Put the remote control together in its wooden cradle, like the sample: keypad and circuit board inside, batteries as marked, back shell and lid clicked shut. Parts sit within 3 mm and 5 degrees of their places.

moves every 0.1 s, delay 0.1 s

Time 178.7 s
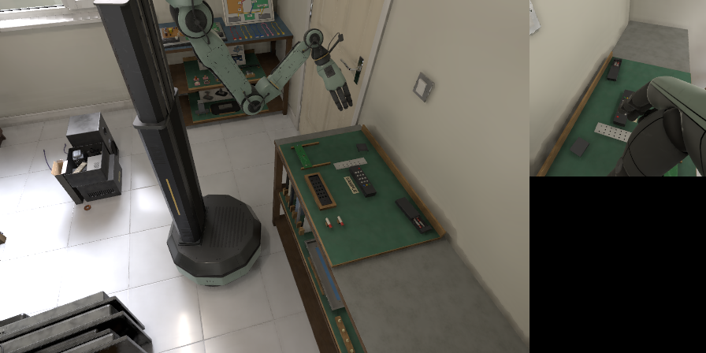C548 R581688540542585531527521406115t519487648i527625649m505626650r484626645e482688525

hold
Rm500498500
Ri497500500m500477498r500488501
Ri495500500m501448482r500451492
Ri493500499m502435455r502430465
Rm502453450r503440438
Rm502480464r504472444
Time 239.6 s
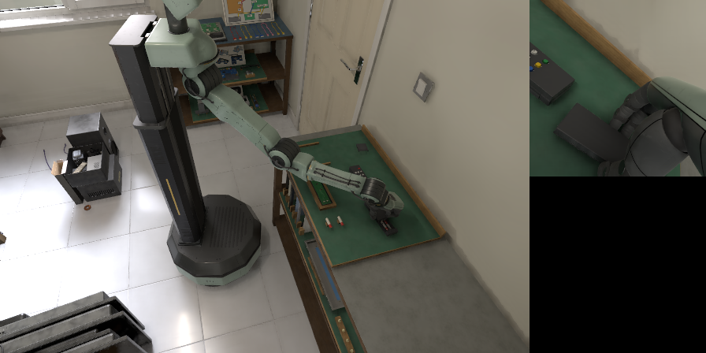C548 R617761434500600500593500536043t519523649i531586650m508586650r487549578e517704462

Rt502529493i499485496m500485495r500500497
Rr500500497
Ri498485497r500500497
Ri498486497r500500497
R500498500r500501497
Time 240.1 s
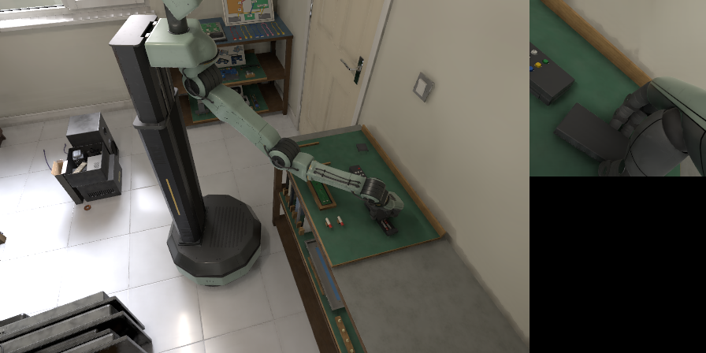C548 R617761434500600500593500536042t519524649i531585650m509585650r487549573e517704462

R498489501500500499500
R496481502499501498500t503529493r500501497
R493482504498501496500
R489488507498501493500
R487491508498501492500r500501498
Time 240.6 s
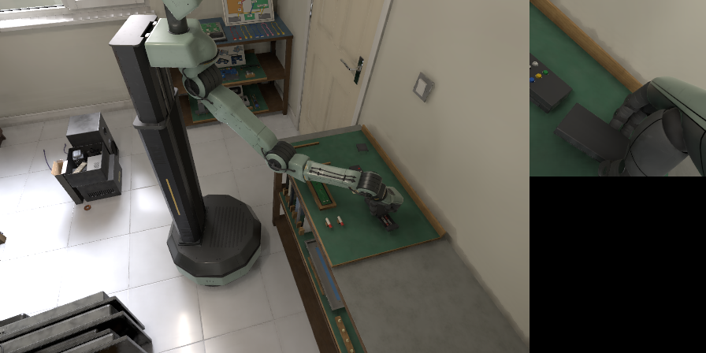C548 R615754435507600497594494535042t519524649i531585650m509585650r487550569e511714465

R487492508498501493500
R487491508498501493500
R483491510497501492500
R479491512496500490500
R477490514495500488500
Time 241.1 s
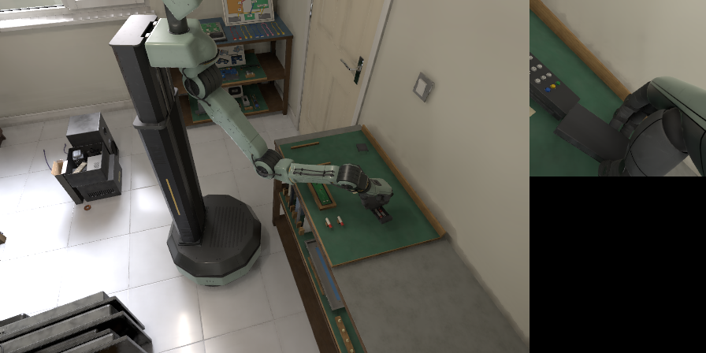C548 R607748440523597491592481534042t519524649i531585650m509585650r487551567e498730472

R477490514495501488500
R472491517496501489500
R465493522497500491500
R459495525498500493500
R455499528501501498500
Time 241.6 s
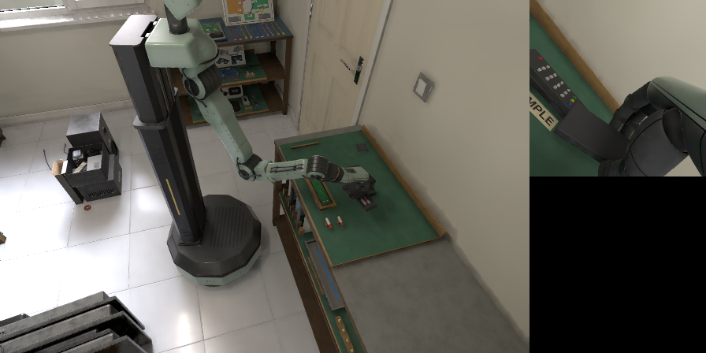C548 R592743449541590484588466535042t519524649i531585650m509585650r487551567e483743481

R453505531505502505500
R455512530509502513500
R458516527511502519500
R465516522511501519500
R473514517509500517500
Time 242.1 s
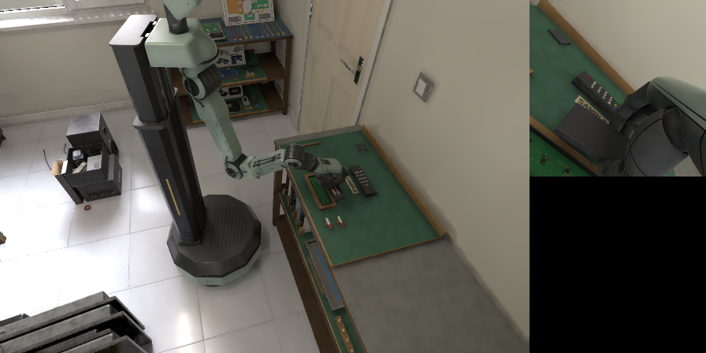C548 R565749466522598496594480527042t519524649i531585650m509585650r487551567e467751490

R482514511507499513500
R490512506504499508500
R496508503502500505500
hold
R500500500
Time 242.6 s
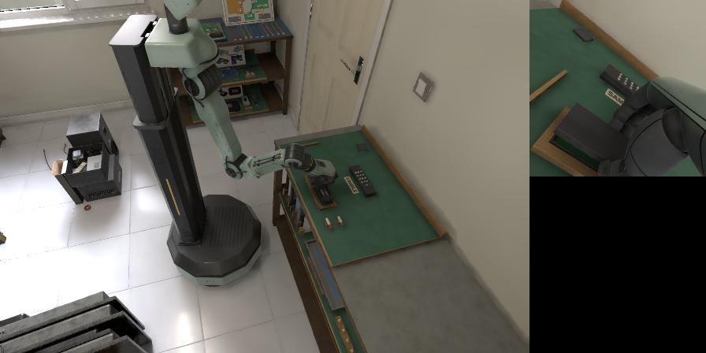C548 R559754469508600502596492527042t519524649i531585650m509585650r487551567e468751490

hold
hold
R500502499
R501505498
R501506498
R500505499
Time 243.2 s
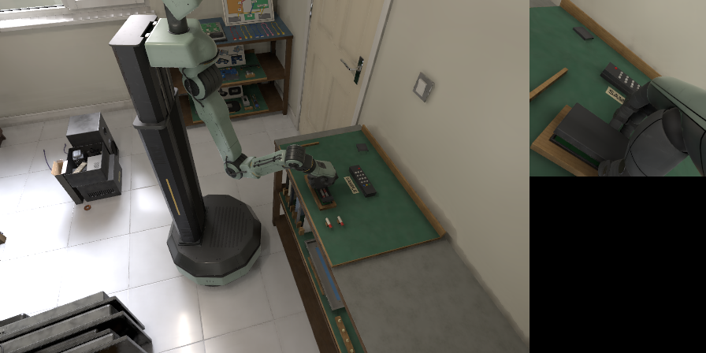C548 R559756469508600502596492527042t519524649i531585650m509585650r487551567e467751490

R499503500
R498501500
R498500500
R498500499500499501500
R500501500499499503500
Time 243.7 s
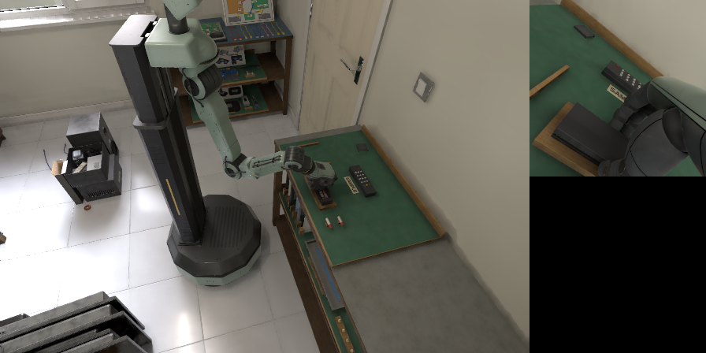C548 R558756469508600502596492527042t519524649i531585650m509585650r487551567e466751491

R502502501498500505500
R502502501499500506500
R502502500499500504500
R502504500
R501505501
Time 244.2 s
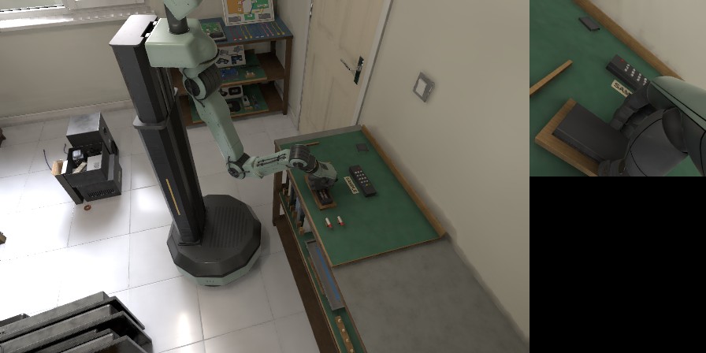C548 R559758469500600500596500528042t519524649i531585650m509585650r487551567e470750490

R500508500
R500510500
R500512500
R500513500
R500513500
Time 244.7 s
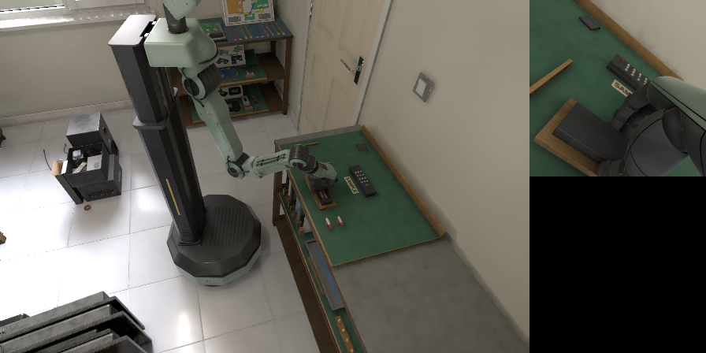C548 R559758469501600500596499528042t519524649i531585650m509585649r487551567e470750490

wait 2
R500509500
R500505500
R500503500
R500500500t502522495i499490498m499490497r500501500
Rt500508499i500496499m500496499
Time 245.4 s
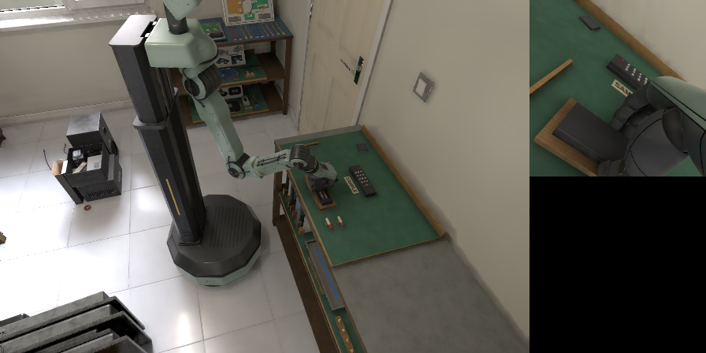C548 R559758469500600500596500528042t519524649i531585650m508585650r487551567e470750490

Rt500499500i500500499m500500499r500499500
Ri500501500m500501500r500499500
hold
Rt500499500i500501500m500501500
R500500500t500498500i500503500m500503500
Rt500494500i500508500m500508500r500499504
Rr500499506
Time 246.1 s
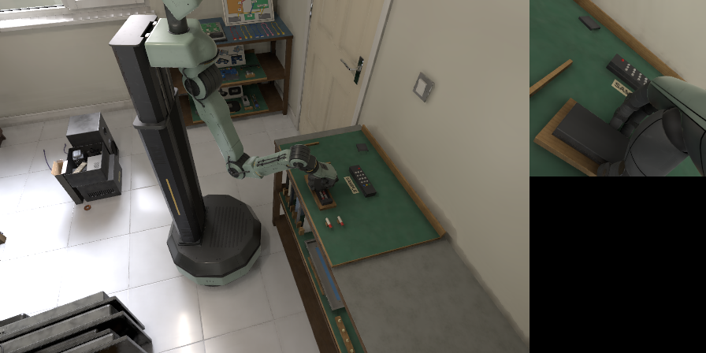C548 R559758469500600500596500527049t519520649i531588650m508589649r487550567e470750490

Rt500498500r500500508
Rr500499507
Rr500499506
R500499500t500499500i500501500m500501500
R500492500t500496500i500505500m500505500
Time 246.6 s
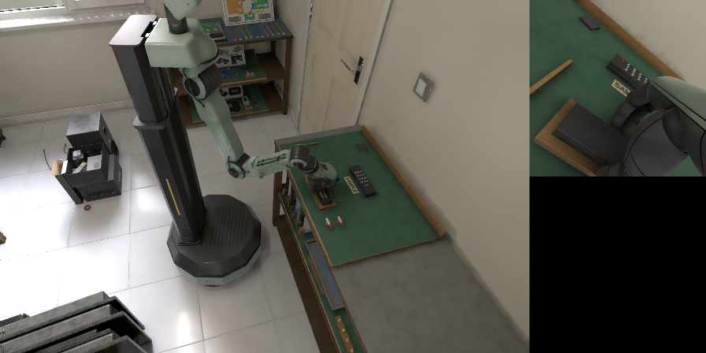C548 R559758469500600500596500527058t519517649i531595650m508595650r487549578e470750490

R500484500t500495500i500506500m500506500r500500501
R500482500
R500484500
R500491500
hold
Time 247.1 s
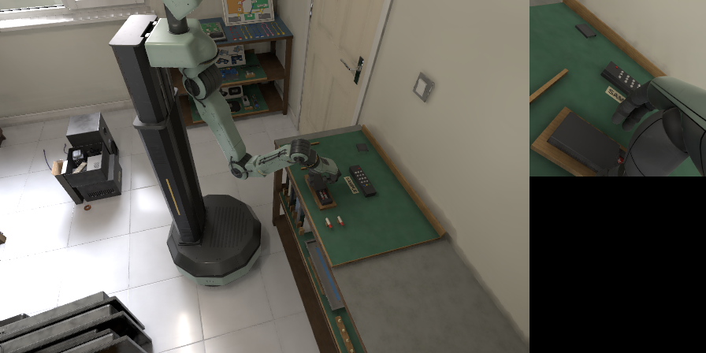C548 R559750469500600500596500527069t519512649i531601650m508601650r487548579e474749488

hold
R500499500
R500496500e501496500
R500491500e500491500
R500485500e500485500
R500480500e501481500
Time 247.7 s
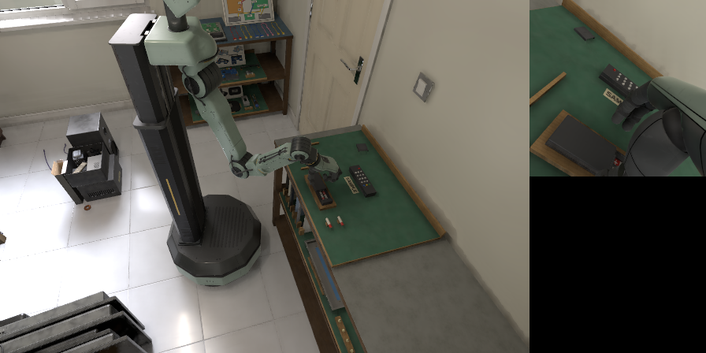C548 R559747469500600500596500527069t519512649i531601650m508601650r487548579e474747487

R500475500e503478499
R500476500e502478499
R500477500e501479499
R500481501e500480500
R500481501e500480500
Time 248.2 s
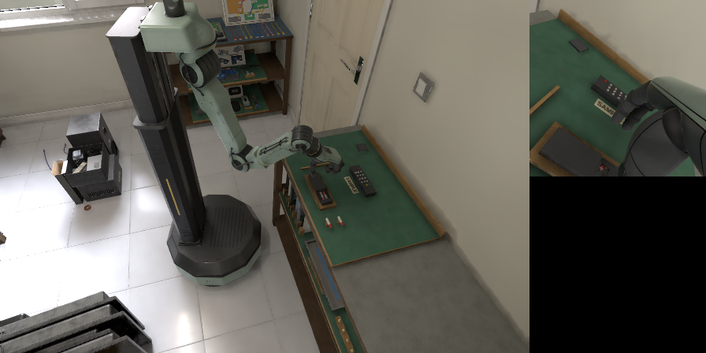C548 R559734469500600500596500527069t519512649i531601650m508601650r487548579e475735487

R500480500e500480500
R500480500e500480500
R500480500e500480500
R500481500e500480500
R500481500e500480500
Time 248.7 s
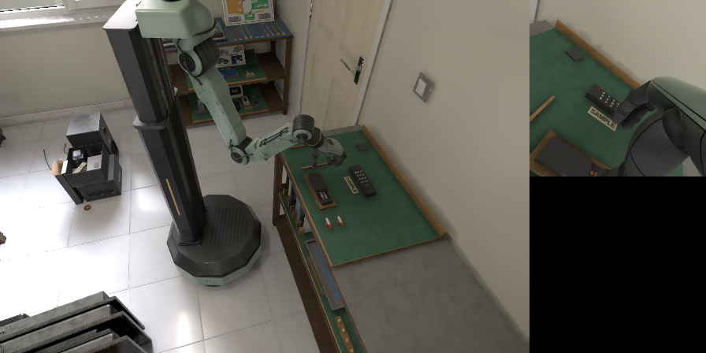C548 R559722469500600500596500528069t519512649i531601650m508601650r487548579e475722487

R500481500e500480500
R500481500e500480500
R500481500e500480500
R499483500e499481501
R500487500e497482502
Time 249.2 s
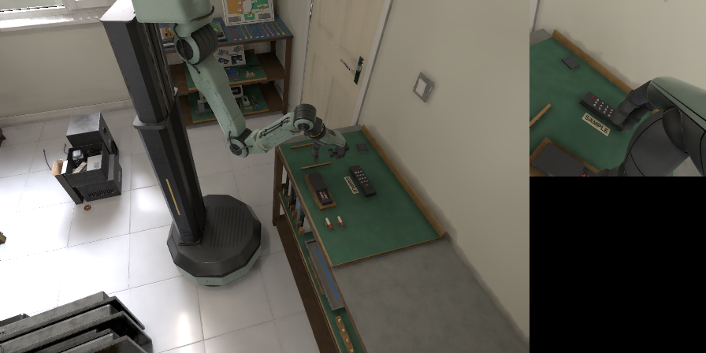C548 R559713469500600500596500528069t519512649i531601650m508601650r487548579e475713487

R500493500e498489502
hold
hold
hold
hold
hold
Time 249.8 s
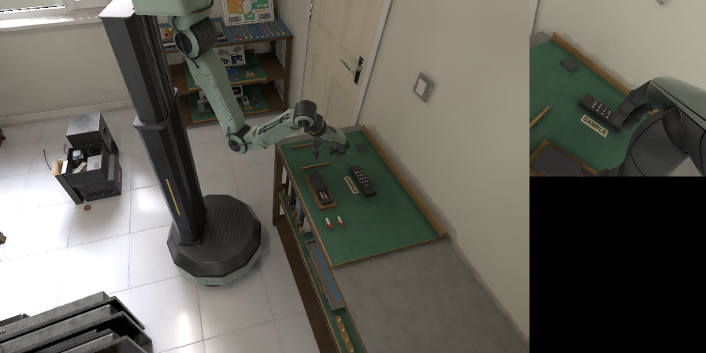C548 R559710469500600500596500527069t519512649i531601650m508601650r487548579e474708488

Rt500498500i499502501m500498500
Rt500493501i497508502m499484495
R500500500t500484501i493516501m498465476
Rt501479499i492516499m499459455
Rt501482498i493515497m500470453
Ri495509498m501487466
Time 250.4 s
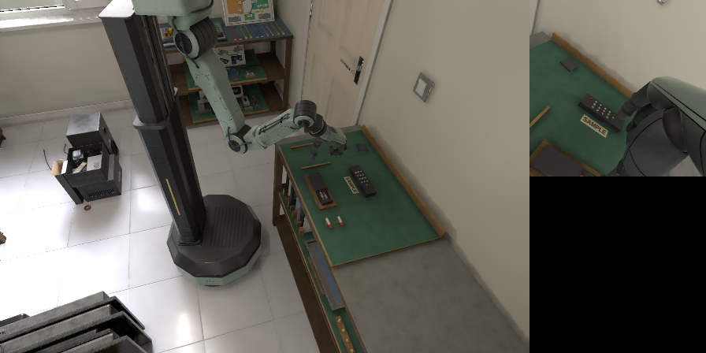C548 R559710469500600500596500527078t520491649i522620650m507556607r487548579e474708488

Rt500496499
Rm501499493
Ri500499500
R500501499t500504501i500496501
R500502498499501498500t500507501i500494501
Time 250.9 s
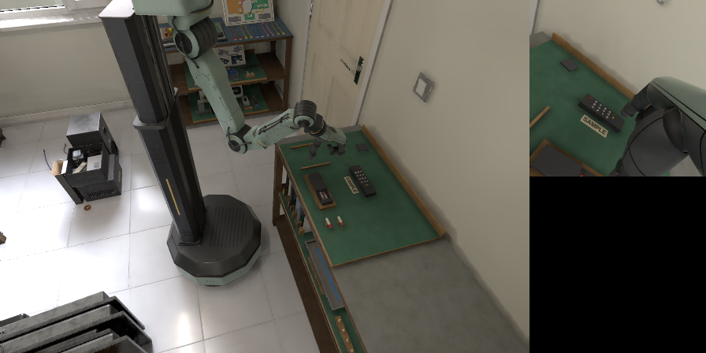C548 R559710469500600500596500527081t520487647i520622649m508552590r487548579e474708488

R501504497498501495500t500510501i500494500
R501505495497501493500t500510500i500494499
R500507494497501492500t500510500
R501508493496501491500t500511500i500494499
R501511491496501489500t500510500i500493500
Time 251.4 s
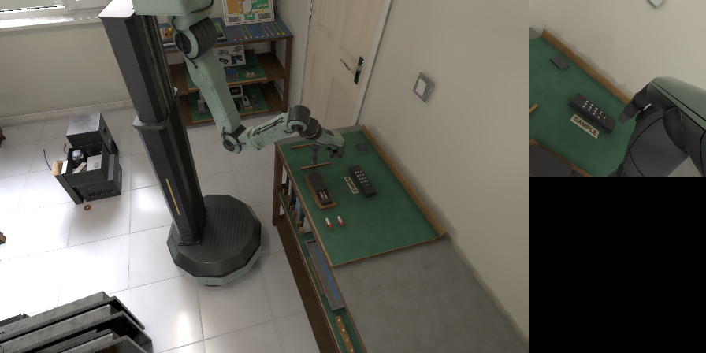C548 R560714465513599495596489526058t520504649i520609650m508552590r487548580e466712491

R502513490495501488500t500510496i500490496
R502514489494500487500t500511488i500489490
R502515487494500487500t501510484i501490485
R503517486493500487500t501506487i502491484
R504519485493500487500t502506490i502491490
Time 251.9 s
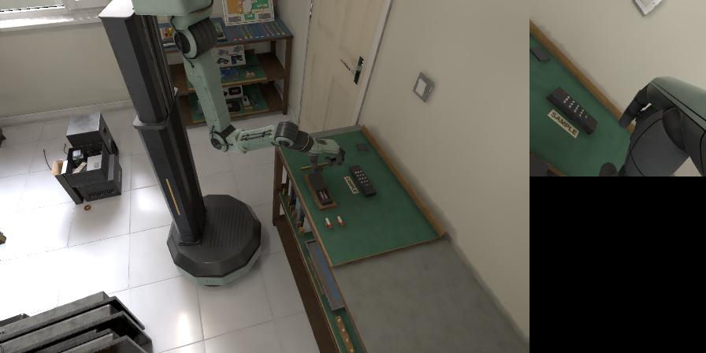C548 R563721458536592485591469528032t521520634i521591635m508552590r487548580e453715498

R504520483493499488500t501508495i501491496
R505521482494499489500t500510497i501490499
R506521482495500492500t500509499i501495500
R506521481496500495500i500495500
R507520482498500499500t501505500i501496500
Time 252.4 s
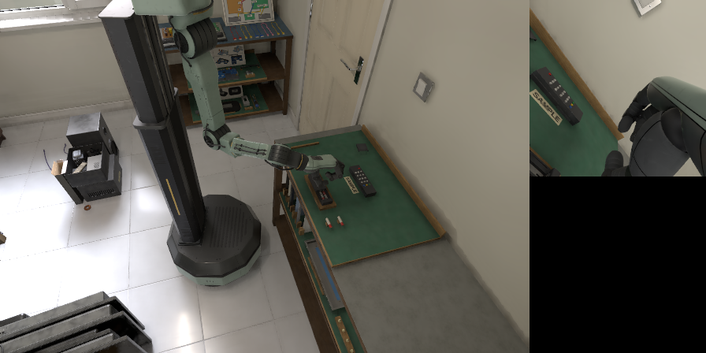C548 R567732448551583477584457533015t522532628i523580630m508552590r487548580e448716500

R507519482499501503500t500498500i500498499
R508518481501502507500t500502498i501493497m500500497r500500498
R508518481503502510500t500499500i500499500m499500500r500500501
R508516482505502511500t500503500m500500501r500500501
R508514484505502513500t500502500i500499500m500500501r500500501
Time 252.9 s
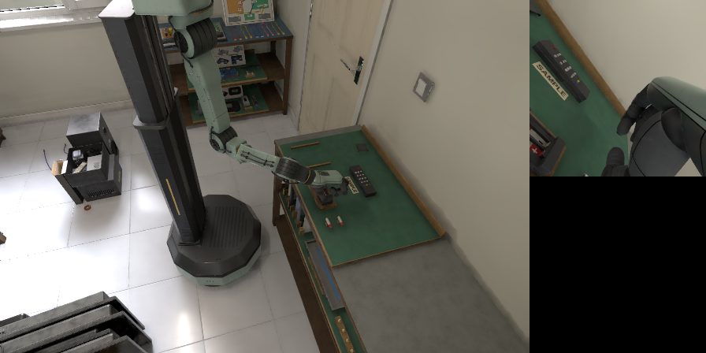C548 R570742439541589478589466530010t522534628i524575629m508552588r487548579e455714494

R507512486505502514500t501508497i501493497m500500497r500500497
R507510488505502514500t500502501i500501501m500501500r500500499
R506510489505501514500m500500501r500500501
R506509489505500514500r500500502
R506509489505500513500
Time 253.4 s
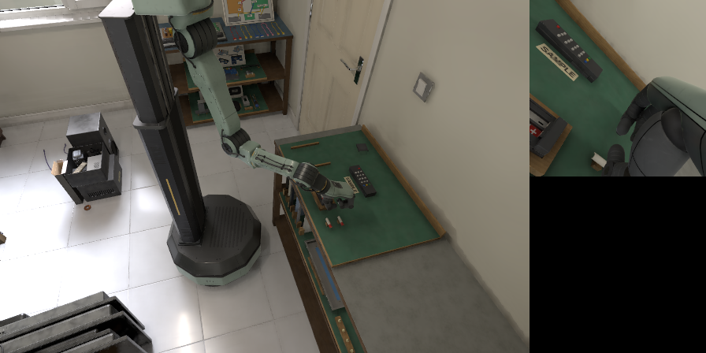C548 R573750431513598488596491525008t522537629i524576631m508552589r487548580e472707480

R506509489505500513500
R505508491504499512500
R505507492503499511500
R504507493503499509500
R504506495502499507500
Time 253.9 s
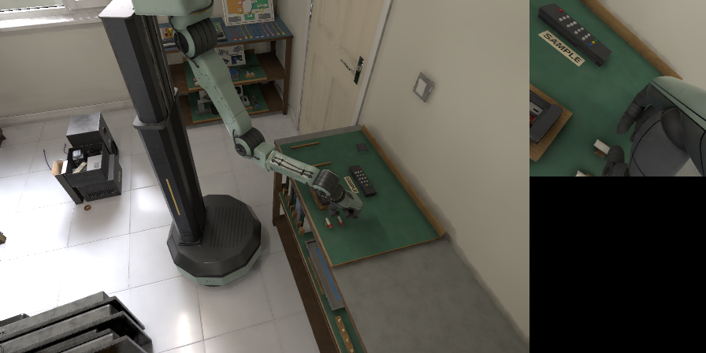C548 R575755427491599495596510526008t522537629i524576631m508552589r487548580e485698470

R502505496501500505500
R501504498501500502500
R500503500
R500501500
hold
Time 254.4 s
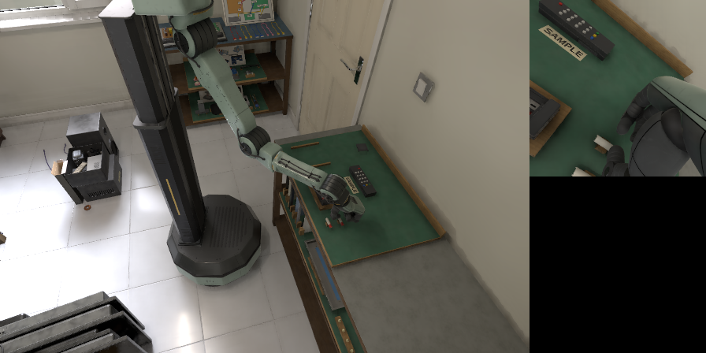C548 R575757426487599497595514527008t522537629i524576631m508552589r487548580e488695468

hold
R500507500
R500513499
R500514499
R501511499
R500510500
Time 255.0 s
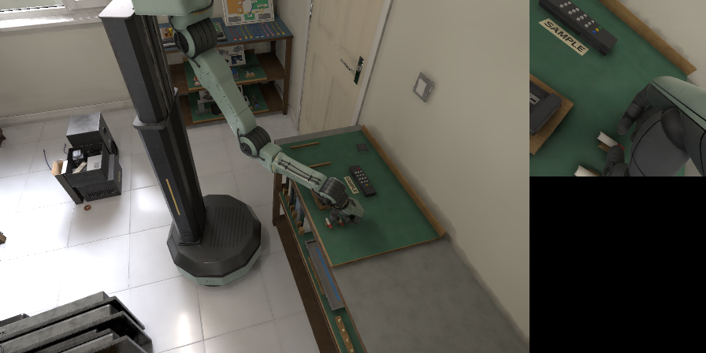C548 R576761425487599497595514527008t522537629i524576631m508552589r487548580e489695468

R500509501
hold
R500501500
Rt500503500i500498500
Rt500507500i500495500
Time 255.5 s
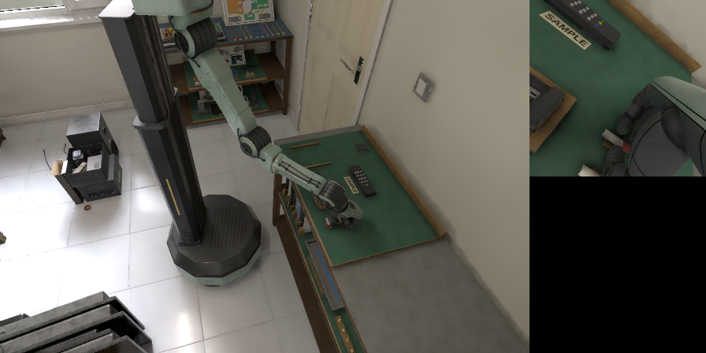C548 R576765425487599497595514527008t522537629i524576631m508552589r487548580e489695468

Ri500495500
Rt500503500i501495500
Rt500502499i500499499
Ri500500499
Rt500503500
Rt500503500
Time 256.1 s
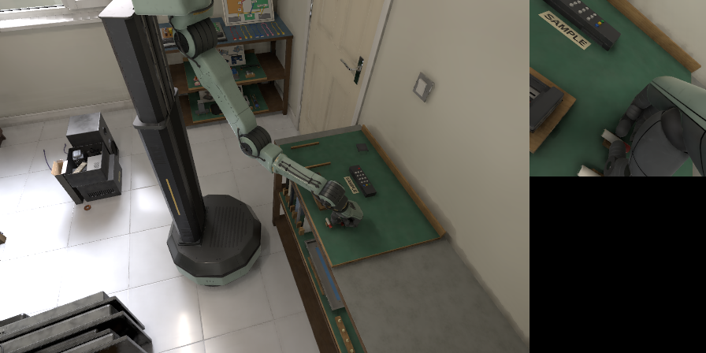C548 R576765425487599497595514527000t522544628i524572631m508552589r487548580e489695468

Rt500503500
Rt500499500
Rt500501499i500497499m500500499r500500498
Rt501502498i501496498m500500496r500500496
hold
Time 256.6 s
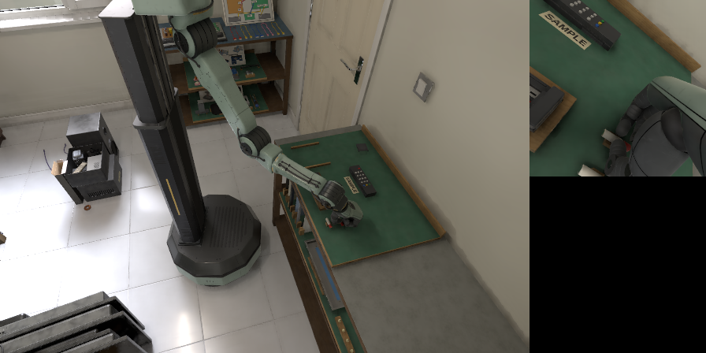C548 R576765425487599497595514527000t522546629i524573631m508552589r487548580e489695468

Rm500500496r500500496
Rm500500496r500500497
Rm500500496r500500497
Rm500500496r500500497
Rm500500496r500501497
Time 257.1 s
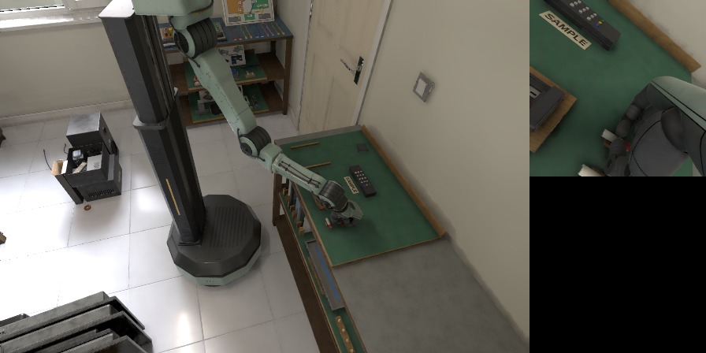C548 R576765425487599497595514527000t523546628i525571630m508552583r487549574e489695468

hold
Rm500501498r500501498
Rr500501498
R500498501m500501499
R499490502r500501499
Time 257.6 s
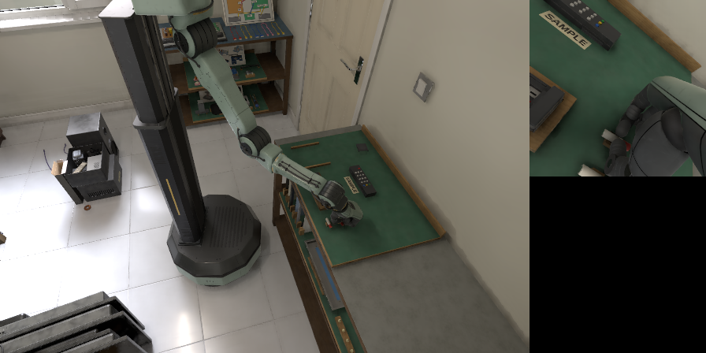C548 R576764425487599497595514527000t523546628i525571630m508553578r487550569e489695468

R497482504499500498500
R493483512499500494500t500502499
R488488521500500491500
R485490527500501490500
R480492535501501491500
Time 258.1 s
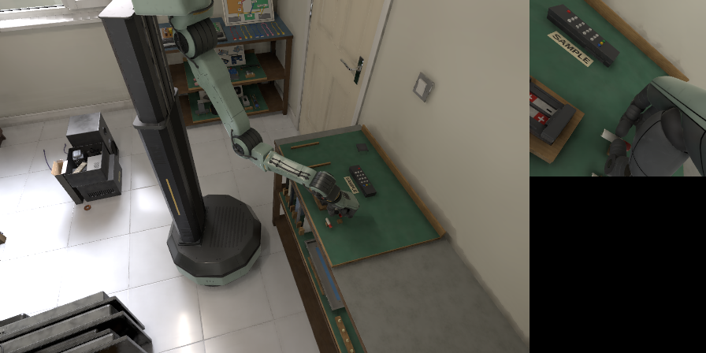C548 R571756433499600495597502526000t523546628i525571630m508554578r487551569e477704477

R476495544503501493500
R478498543504501498500
R482500537505501504500
R488504526505501506500
R494508515504501504500
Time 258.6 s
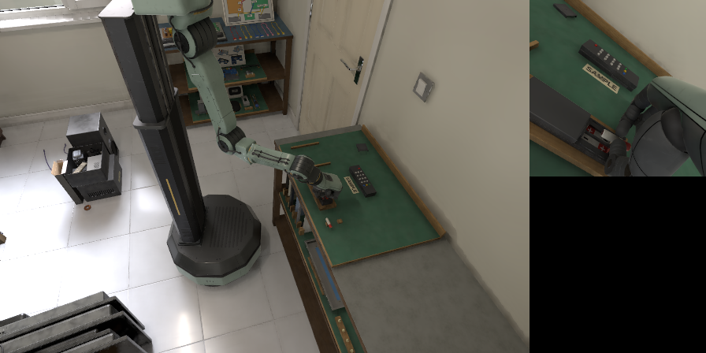C548 R561755453502600501597498524000t523546628i525571630m508554578r487551569e464712489

R497507508503500502500
R498502503
hold
hold
R501504499501501501500
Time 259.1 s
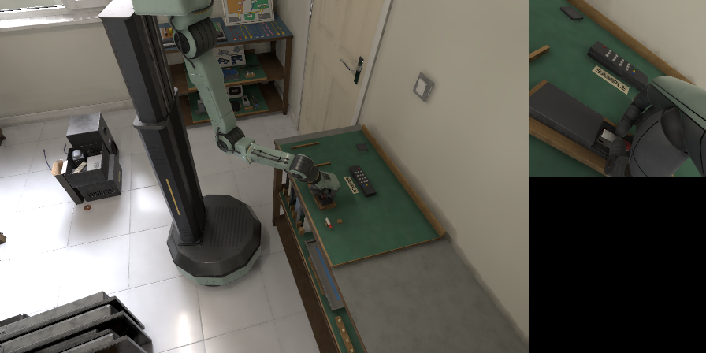C548 R560757456499600504597500524000t523546628i525571630m508554578r487551569e463712491

R500508498501503501500
R500508499
R499506500
R500503500t500501500i500499500
Rt500499500i500501500
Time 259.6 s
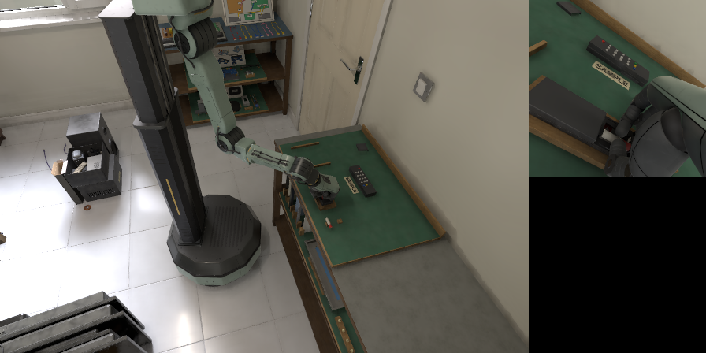C548 R560760455498600505598501521000t523546628i525571630m508554578r487551569e463712491

hold
Rt500498500i500502500
Rt500494500i499503500m500499504r500499504
Ri499502501m500500507r500499506
Rm500500507r500498508
R500499500m500500507r500499506
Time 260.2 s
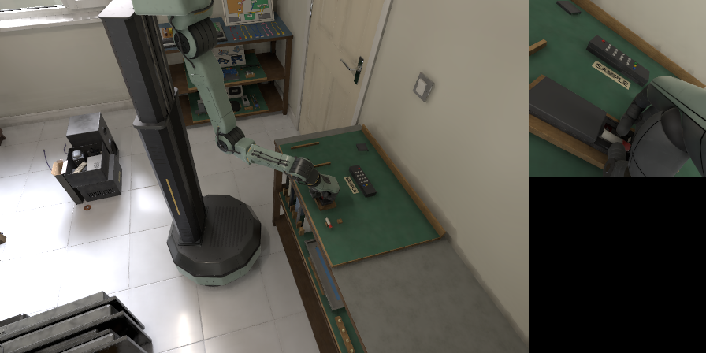C548 R560760455498600505598501521005t523540628i524574630m508553584r487549575e463712491

R501496500498497499500m500499505r500499504
R501492501495494498500t500502501i500498500m500499504r500500503
R501492501496495499500t500505501i501495500
R500494501r500500501
R500496500t500504500i501495500
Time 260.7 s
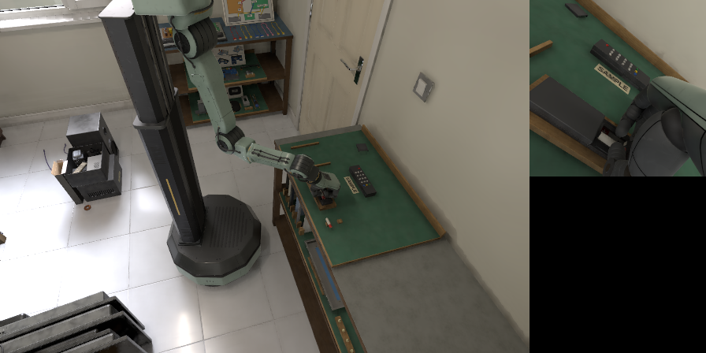C548 R560757455500600500596500527000t523543629i524570631m508552589r487549580e463712491

Rt500503500i501495500
Rt499503500i500495500
R500501500t500503500i500495500
R500503500t500504500
R500504500t500501499i500499499
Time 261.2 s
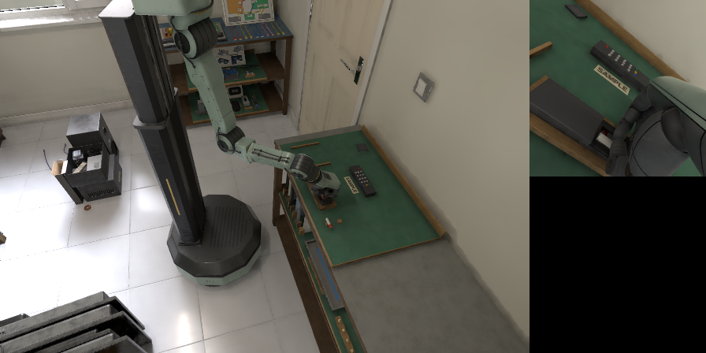C548 R560757455500600500596500527000t522547629i525564631m508552589r487549580e463712491

R500506500t501504498i501496498m500500497r500500497
R500507500t501502498i501497498m500500496r500500496
R500508500t500502499
R500509500t500503499i500497499m500500497r500500497
R500508500t500504499m500500496r500500497
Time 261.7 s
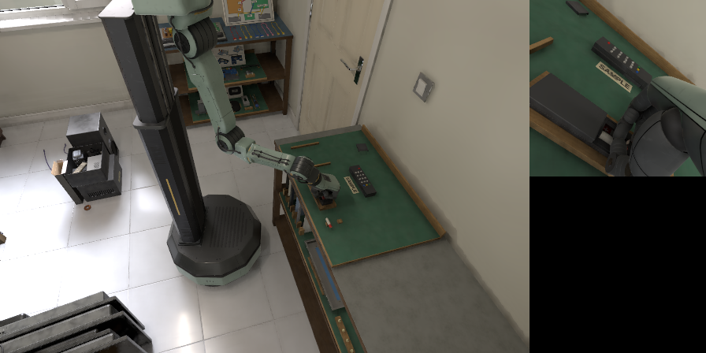C548 R560760455500600500596500527000t522548628i526562629m508552585r487549576e463712491

Rr500500497
Rm500500496r500500497
Rm500500497r500501497
R499504500
R499495499501502499500t500500499i500501500m500500501r500500501
